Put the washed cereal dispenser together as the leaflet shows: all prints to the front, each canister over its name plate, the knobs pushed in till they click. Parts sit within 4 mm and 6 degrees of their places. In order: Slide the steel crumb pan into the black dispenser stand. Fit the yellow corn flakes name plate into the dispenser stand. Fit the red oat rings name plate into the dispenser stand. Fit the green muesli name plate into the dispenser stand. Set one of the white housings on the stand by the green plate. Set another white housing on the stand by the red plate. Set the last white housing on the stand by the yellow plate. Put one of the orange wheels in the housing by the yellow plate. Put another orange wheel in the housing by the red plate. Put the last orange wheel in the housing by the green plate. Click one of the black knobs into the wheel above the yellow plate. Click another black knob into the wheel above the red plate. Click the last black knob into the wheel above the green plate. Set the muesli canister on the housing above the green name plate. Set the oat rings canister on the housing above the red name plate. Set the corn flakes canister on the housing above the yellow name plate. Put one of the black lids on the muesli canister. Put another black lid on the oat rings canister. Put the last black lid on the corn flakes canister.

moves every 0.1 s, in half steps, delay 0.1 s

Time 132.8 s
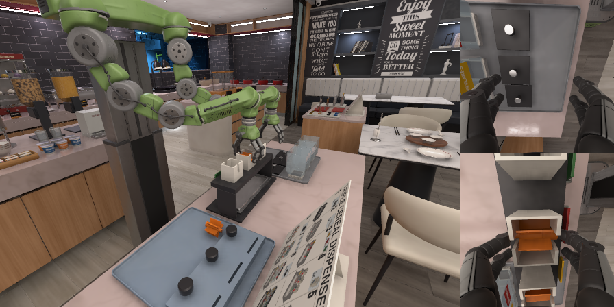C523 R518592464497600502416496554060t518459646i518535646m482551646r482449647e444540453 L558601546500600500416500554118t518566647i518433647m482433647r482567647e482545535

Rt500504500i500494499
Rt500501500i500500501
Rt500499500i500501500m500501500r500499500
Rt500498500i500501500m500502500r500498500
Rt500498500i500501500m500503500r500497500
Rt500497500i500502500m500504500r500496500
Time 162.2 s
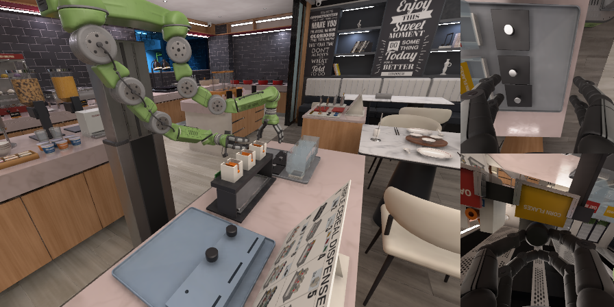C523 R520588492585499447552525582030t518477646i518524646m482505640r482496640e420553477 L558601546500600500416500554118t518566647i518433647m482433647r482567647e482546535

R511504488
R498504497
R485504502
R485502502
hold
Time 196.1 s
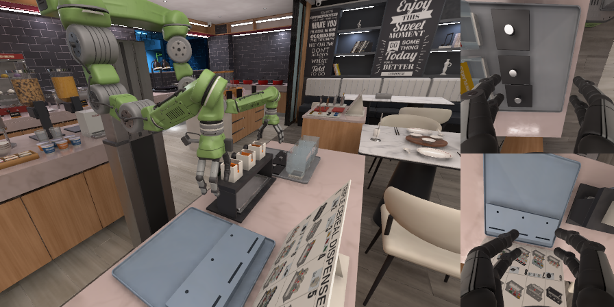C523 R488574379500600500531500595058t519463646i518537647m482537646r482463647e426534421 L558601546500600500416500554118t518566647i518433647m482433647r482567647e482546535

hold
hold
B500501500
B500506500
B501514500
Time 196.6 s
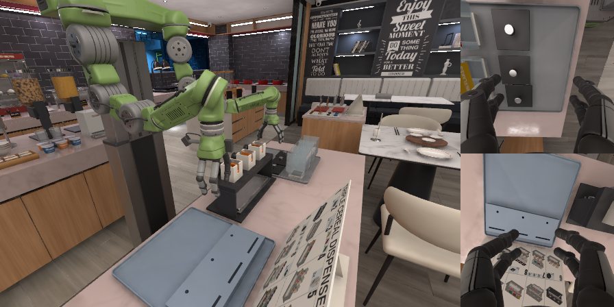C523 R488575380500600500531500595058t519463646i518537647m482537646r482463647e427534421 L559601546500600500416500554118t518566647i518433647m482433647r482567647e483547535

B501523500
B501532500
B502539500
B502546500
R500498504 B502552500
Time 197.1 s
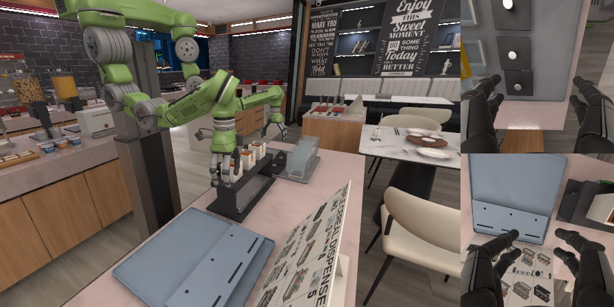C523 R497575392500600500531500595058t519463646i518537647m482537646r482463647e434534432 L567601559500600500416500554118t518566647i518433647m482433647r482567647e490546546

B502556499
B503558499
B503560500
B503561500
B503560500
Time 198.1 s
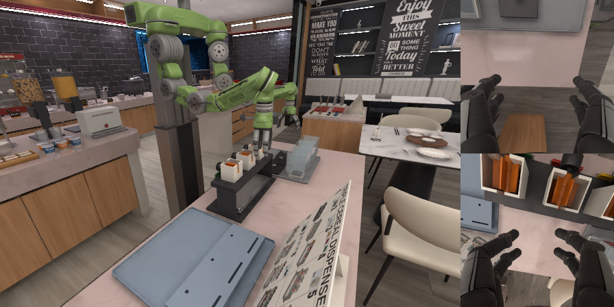C523 R532574442500600499531501595058t519463646i518537647m482537646r482463647e468534481 L602601608500600500416500554118t518566647i518433647m482433647r482567647e525547595

B501528499
B501519500
B501510500
hold
hold
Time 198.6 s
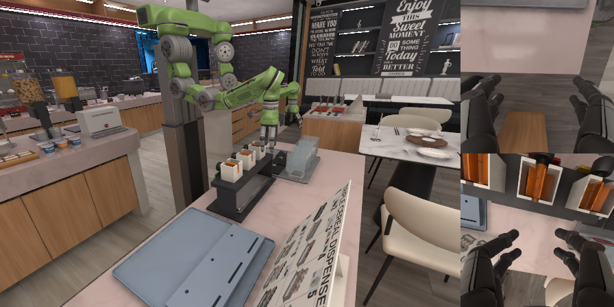C523 R538574451500600499532501595058t519463646i518537647m482537646r482463647e476534492 L609601617500600500416500554118t518566647i518433647m482433647r482567647e532547605

hold
hold
hold
R474496467 L504480469497500502500
R447494427 L508462431495500503500
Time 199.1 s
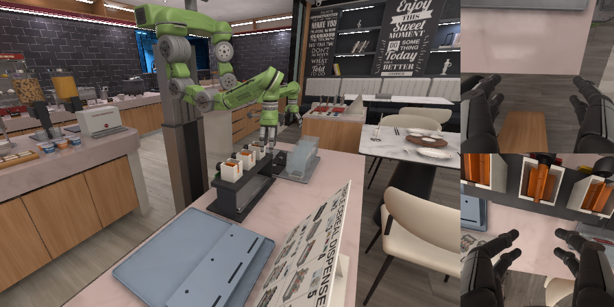C523 R536574448500600499531501595058t519463646i518537647m482537646r482463647e475534491 L609600614499600499416500554118t518566647i518433647m482433647r482567647e533546605

R434496407 L510464404495500503500
R433496405 L509476392493500504500
R434494407 L511484391492500505500
R437494412 L513486394492500505500
R436494415 L515488393490500504500
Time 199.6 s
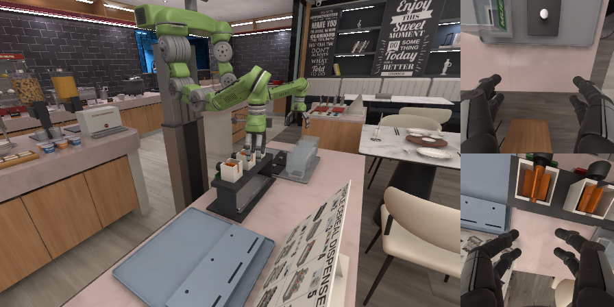C523 R519573423500600500532500595058t519463646i518537647m482537646r482463647e470531480 L612593586495600494416499554118t518566647i518433647m482433647r482567647e539540596

R437492417 L514488396490500504500
R435492413 L513486394492500505500
R437492412 L512486393490500504500
R437494412 L512486393490500504500
R435494413 L512490400490500504500
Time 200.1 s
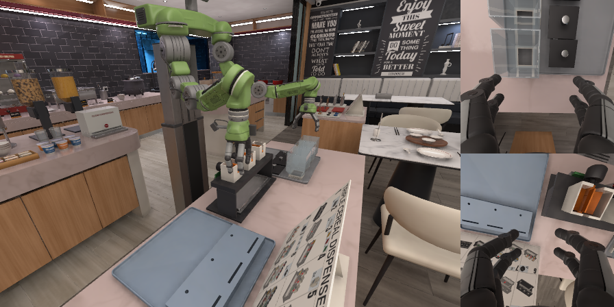C523 R503572399500600500531500595058t519463646i518537647m482537646r482463647e466525465 L617591557491599486416499554118t518566647i518433647m482433647r482567647e548532585

R435492413 L509508428
R438492414 L504528457496498500500
R439492416 L502522485
R441490422 L500508500
R460492452
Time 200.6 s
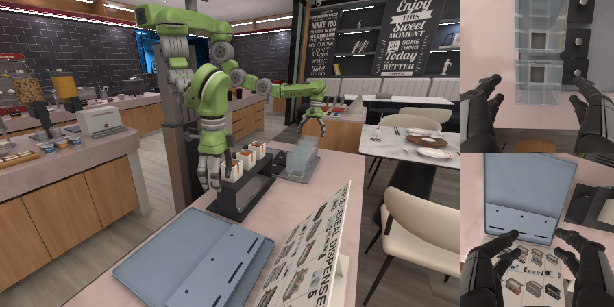C523 R488571377500600501531499595058t519463646i518537647m482537646r482463647e463517452 L618594545489598483415500553118t518566647i518433647m482433647r482567647e551529580

hold
hold
R503496505
hold
hold
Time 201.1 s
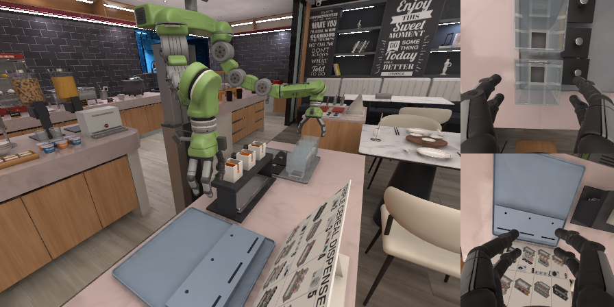C523 R484571373500600500532500595058t519463646i518537647m482537646r482463647e461513447 L618594545490598483415500553118t518566647i518433647m482433647r482567647e551530580

R500496504
hold
R500496504
hold
hold
L496522500500502500500t500499500i500501500m500501500r500499500
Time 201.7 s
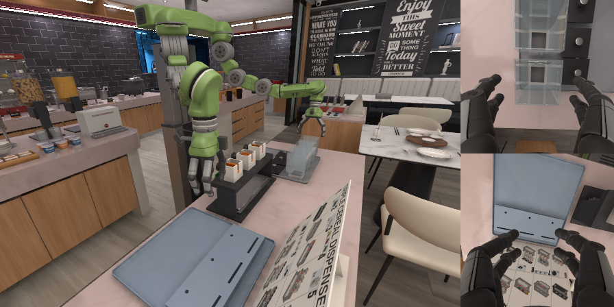C523 R485570373500600500532500595058t519463646i518537647m482537646r482463647e461513447 L618594545490598483415500553118t518566647i518433647m482433647r482567647e551530580

L494544499t500493500i500506500m500507500r500493500
L493554500t500489500i500511500m500511500r500489500
L496548500500500500500t500490500i500511500m500511500r500489500
L496530500t500493500i500510500m500510500r500490500
Lt500496500i500504500m500504500r500496500
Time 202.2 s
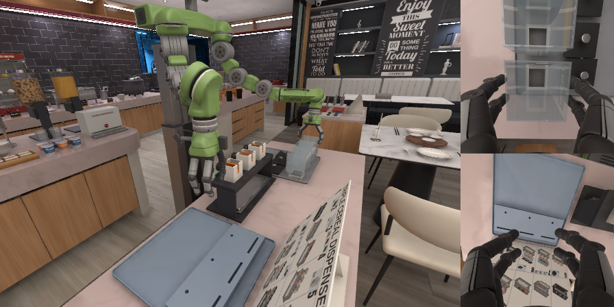C523 R485570373500600500532500595058t519463646i518537647m482537646r482463647e461513447 L617606544489598484416499554094t518555647i518445647m482445647r482555647e552532580

Lt500502500i500499500m500499500r500500499
Lt500493501i500519500m500519500r500480500
L499500503t500478500i500541495m500541495r500459495
Lt500466497i500555488m500555488r500445488
Lt500468497i500550489m500550489r500446488
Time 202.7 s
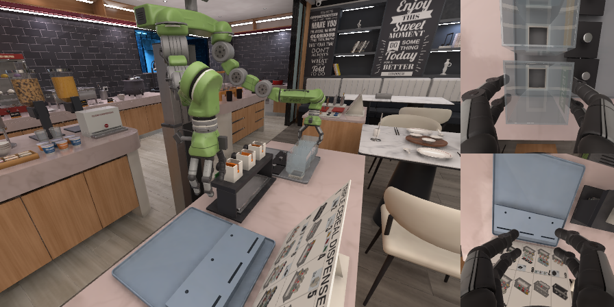C523 R485570373500600500532500595058t519463646i518537647m482537646r482463647e461513447 L617606544489598484416500554089t518554647i518448647m482448647r482553646e552532580

Lt500471498i500545492m500546492r500451491
Lt500475499i500541494m500541494r500456494
Lt500479500i500536496m500536496r500461496
Lt500483500i500531497m500532497r500465497
L496500505t500485500i500528498m500528498r500469498
Lt500487501i500525499m500526499r500471499
Lt500488501i500524499m500525499r500472499
Li500523499m500524499r500473499
hold
L498476504t500486501i500524499m500525499r500471499e502498499
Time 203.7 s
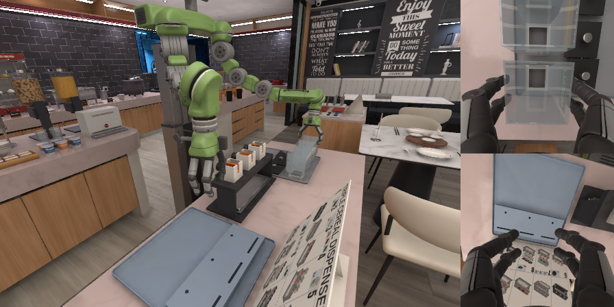C523 R485570373500600500532500595058t519463646i518537647m482537646r482463647e461513447 L617606544489598483416500554091t518555647i518448647m482448647r482554646e551532580

L498430504e500496500
L501394502i500526499m500526499r500469499
L501382502t500485500m500527498r500468498
L498380501t500484500i500527498m500528498
L497382499i500529498m500529498r500467497
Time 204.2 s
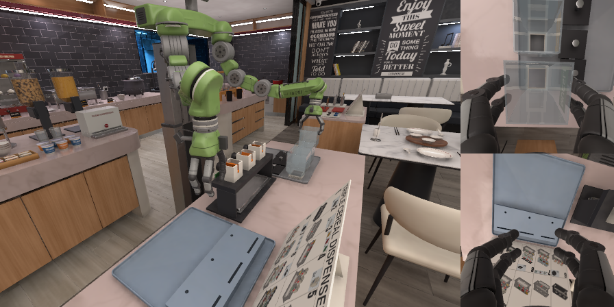C523 R485570373500600500532500595058t519463646i518537647m482537646r482463647e461513447 L617588545489598484416500554091t518555648i518448647m482448647r482554647e550530580

L487388491t500484500
L474394478
L456408461i500528498
L438426444r500468498
L425450434
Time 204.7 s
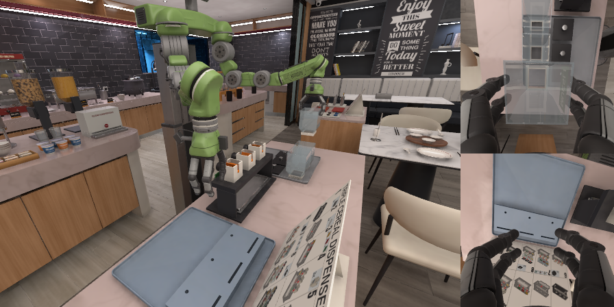C523 R485570373500600500532500595058t519463646i518537647m482537646r482463647e461513447 L612561540490598483416500554090t518554648i518448647m482448647r482554647e548517578

L417472430
L415484426
L415490426
Re503500498 L418490427t500485500i500527498m500528498e456484476
L416492428
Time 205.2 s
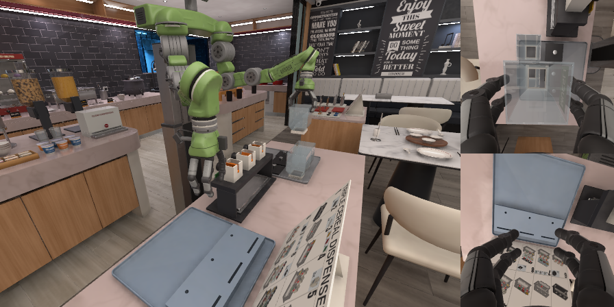C523 R485570373500600500532500595058t519463646i518537647m482537646r482463647e461514447 L589554519490598484416500554090t518554648i518448647m482448647r482554647e533513571

L416492428
L416492428
L416490428
L417492430
L417492430e473502465
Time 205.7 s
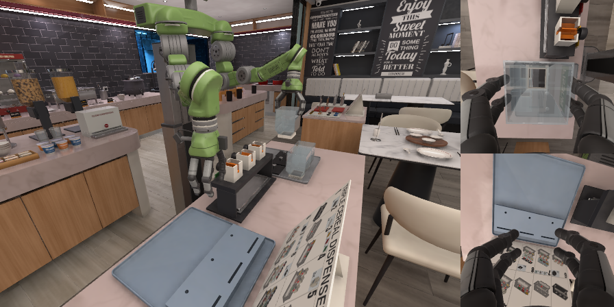C523 R485570373500600500532500595058t519463646i518537647m482537646r482463647e461514447 L566552499490598484416500554091t518554648i518448647m482448647r482554647e523512564

Re502492499 L417490430e488506477
Re502492499 L417492430e475496461
L417490430
L415494431
L417492430
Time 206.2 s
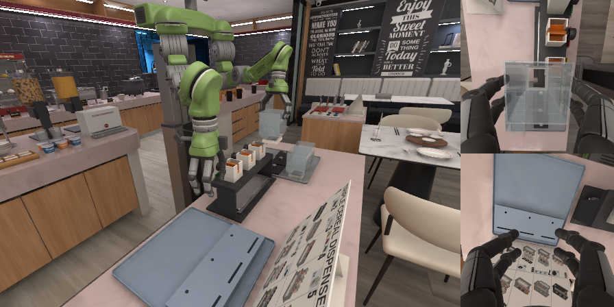C523 R485570373500600500532500595058t519463646i518537647m482537646r482463647e461513447 L544551478489598484416499554091t518554647i518448647m482448647r482554647e515510553

L417490430
L418490431e474490448
Re501494497 L417490430t500486500m500527498r500469498e473492443
L417492430
L419490428
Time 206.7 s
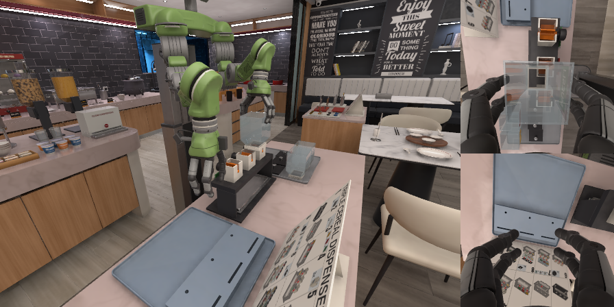C523 R485571373500600500532500595058t519463646i518537647m482537646r482463647e461514448 L524549460489598484416499554091t518554647i518448647m482448647r482554647e509507542

L418492431
L430500443
L451518460
L474524481i500526499r500470499
L492512495
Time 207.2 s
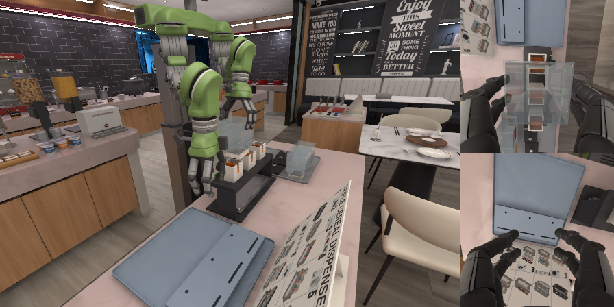C523 R485570373500600500532500595058t519463646i518537647m482537646r482463647e461513448 L505550443489598485416499554091t518554647i518448647m482448647r482554647e502500529

R500496507
hold
Lr500469498
hold
L497498502
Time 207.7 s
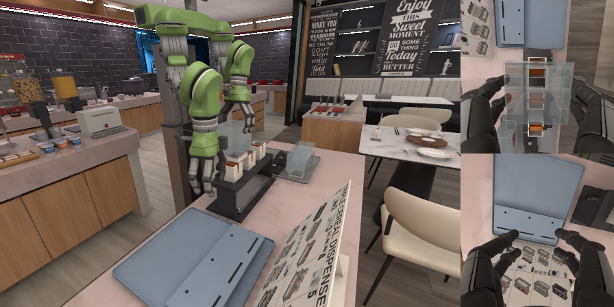C523 R485570373500600500532500595058t519463646i518537647m482537646r482463647e461513448 L504552442489598484416500554091t518554647i518448647m482448647r482554647e501501529

L492498491
L485498481
L481498474
Re502494496 L482498476e494482468
L487496487e497490481
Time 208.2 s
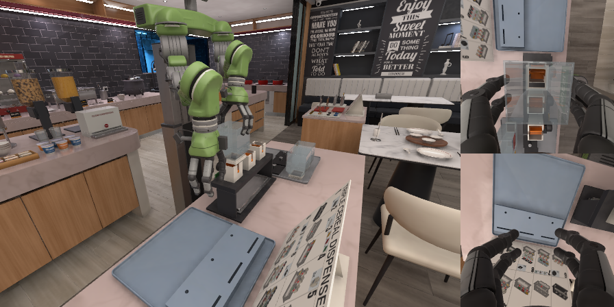C523 R485570373500600500532500595058t519463646i518537647m482537646r482463647e461513448 L501553437489598484416499554091t518554647i518448647m482448647r482554647e500497523

Le500496493
L499496506
hold
hold
L500502504
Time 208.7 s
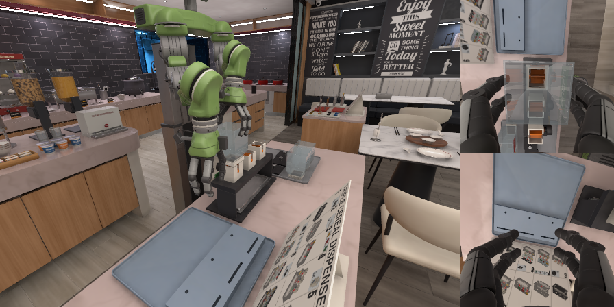C523 R485570373500600500532500595058t519463646i518537647m482537646r482463647e461513448 L500553435489598484416500554091t518554647i518448647m482448647r482554647e499497523

L500508504501500502500
L499510506
L500508507
L500508507
L500508507
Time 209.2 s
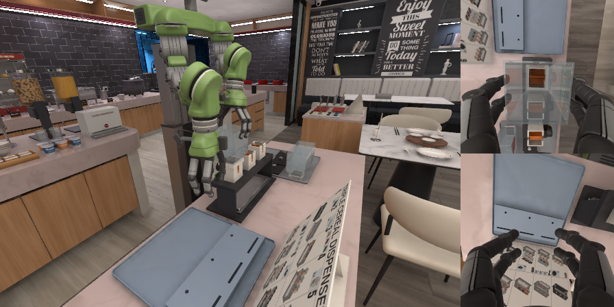C523 R485570373500600500532500595058t519463646i518537647m482537646r482463647e461513448 L500555435488598484416499554091t518554647i518448647m482448647r482554647e500498523

L499508506
L499506506
hold
hold
Lt500490501i500519500m500519500r500478500
Lt500497500i500505500m500506500r500494500
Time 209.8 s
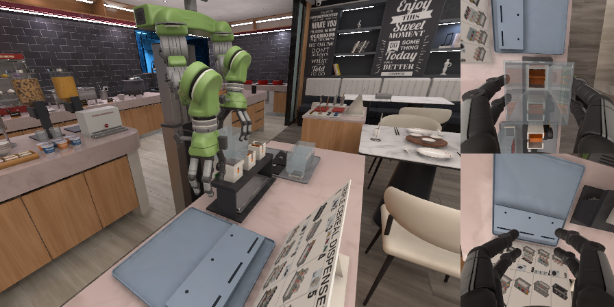C523 R485570373500600500532500595058t519463646i518537647m482537646r482463647e461513448 L500557435488598484416499554094t518556647i518446647m482446647r482556646e500499523

Lt500501500i500499500m500499500r500501500
Lt500501500i500499500m500499500r500501500
Lt500502500i500498500m500498500r500501500
Lt500502500i500498500m500498500r500502500
Lt500506499i500494500m500494500r500506500
Lt500510499i500488500m500488500r500511500
Lr500509500
hold
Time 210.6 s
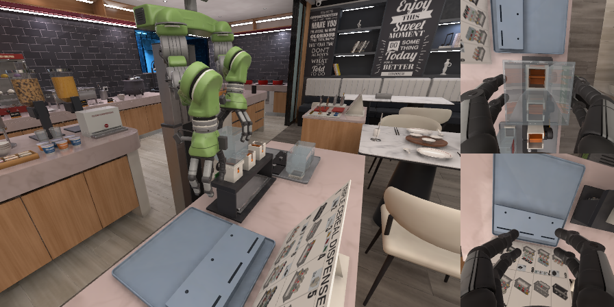C523 R485570373500600500532500595058t519463646i518537647m482537646r482463647e461513448 L500558435488598484416499554107t518563647i518440647m482440647r482562647e500499523

Lt500501500
hold
hold
hold
L499490506
L499464506
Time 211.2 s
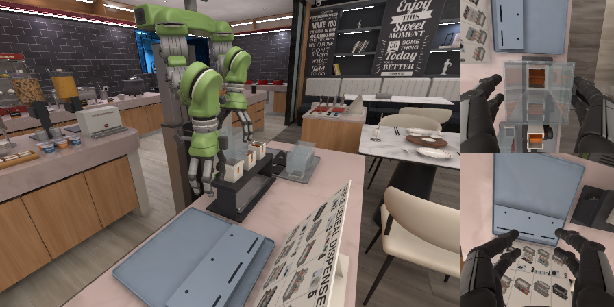C523 R485570373500600500532500595058t519463646i518537647m482537646r482463647e461513448 L500557435488598484416499554118t518567646i518433647m482433647r482567646e500499523

L503438508e503470493
L519422519502500499500e513474501
L540430534e521486508
L563474550503500498500e529512519
L579520561505500497500e535534530
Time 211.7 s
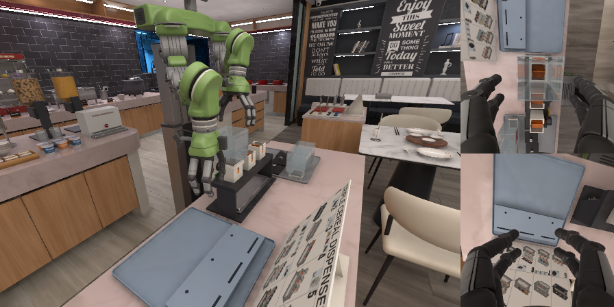C523 R485570373500600500532500595058t519463646i518537647m482537646r482463647e461513448 L506542439489598484416499554118t518567646i518433647m482433647r482567646e503497526

L584544565507500496500
L582548562505500497500
L581550560505500497500
L580550563507500496500
L580548563507500496500
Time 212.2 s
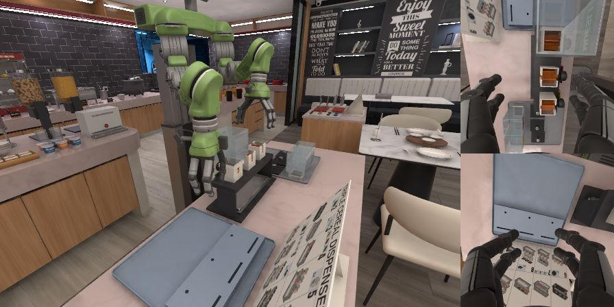C523 R485570373500600500532500595058t519463646i518537647m482537646r482463647e461513448 L526552454492599488416499554118t518567646i518433647m482433647r482567646e511506534

L580550563505500497500
L581548560505500497500
L582548562505500497500
L581546560505500497500
L579548561505500497500
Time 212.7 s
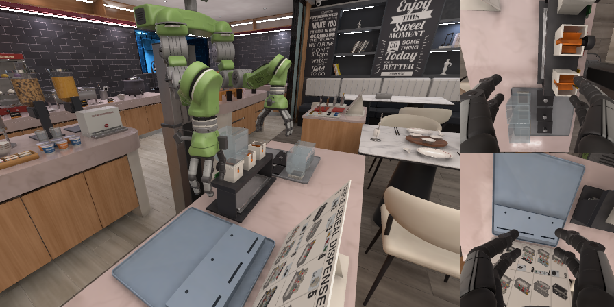C523 R485570373500600500532500595058t519463646i518537647m482537646r482463647e461513448 L551567471495600493416499554118t518567646i518433647m482433647r482567646e521517545

L579548561504498495500
L579546561504498495500
L579548561504500495500
L581548560504500495500
L580546558504500495500
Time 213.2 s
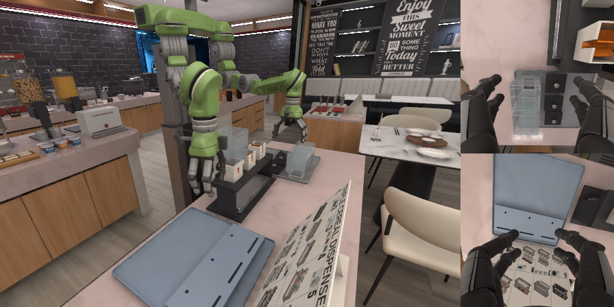C523 R485570373500600500532500595058t519463646i518537647m482537646r482463647e461513448 L572581486497600497416499554118t518567646i518433647m482433647r482567646e529523551

L573548555504500495500
L551550539
L527548523
Re502496496 L509528511e506518498
hold
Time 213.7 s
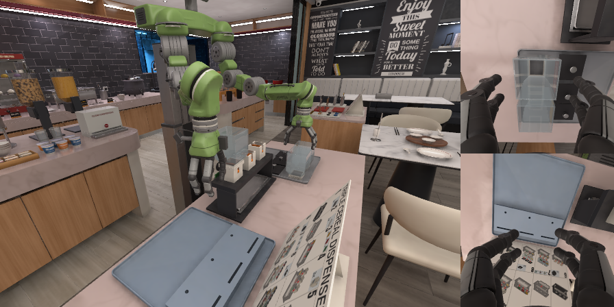C523 R485570373500600500532500595058t519463646i518537647m482537646r482463647e461513448 L587593496499600500416499554118t518567646i518433647m482433647r482567646e534526554

hold
hold
L497522502t500495500i500502500m500503500r500496500
L497544502502500499500t500490500i500508500m500509500r500491500
L496556500t500488500i500511500m500511500r500488500
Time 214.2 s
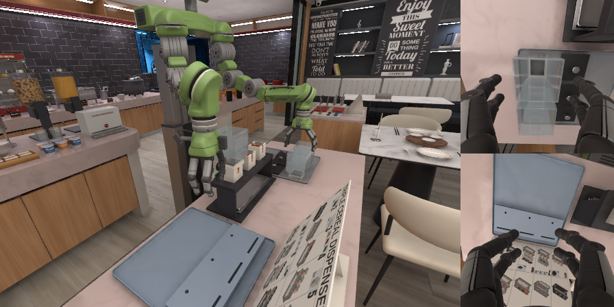C523 R485570373500600500532500595058t519463646i518537647m482537646r482463647e461513448 L586597497500600500416500554114t518564646i518435647m482435647r482565647e534529554

L497548499t500491500i500511500m500511500r500488500
L497530502t500494500i500504500m500504500r500495500
Lt500496500i500504500m500504500r500496500
L498500504t500501502i500509501m500510501r500490501
Lt500486501i500531498m500532498r500468498
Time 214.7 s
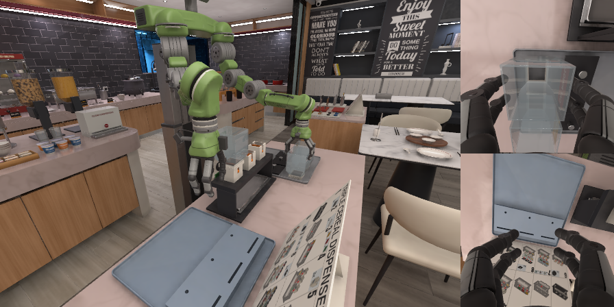C523 R485570373500600500532500595058t519463646i518537647m482537646r482463647e461513448 L586606496500600501416500554094t518554646i518444647m482444647r482555646e535530553

Lt500471499i500550491m500550491r500450491
Lt500466496i500553488m500553488r500445487
Lt500469497i500549490m500549490r500448489
Lt500473498i500545492m500545492r500452491
L498492504t500479499i500538495m500539495r500459494
L494456499t500482500i500533497m500534497r500464496
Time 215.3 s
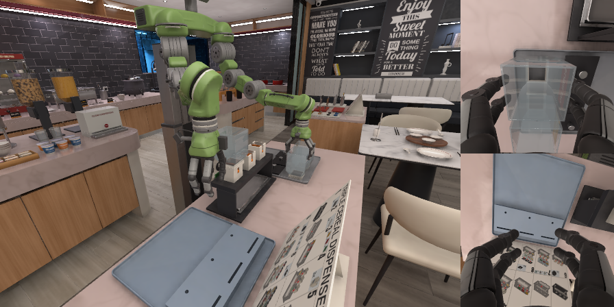C523 R485570373500600500532500595058t519463646i518537647m482537646r482463647e461513448 L586606496500600501416500554090t518553647i518448647m482448647r482553646e535530553

L492412491t500485500i500530498m500531498r500467497
L481390481t500486500i500527498m500528498r500469498
L470394472t500487501i500526499m500527499r500471499
Re502496496 L461404461i500525499m500526499e492458469
L453412449t500487501i500524499m500525499r500472499
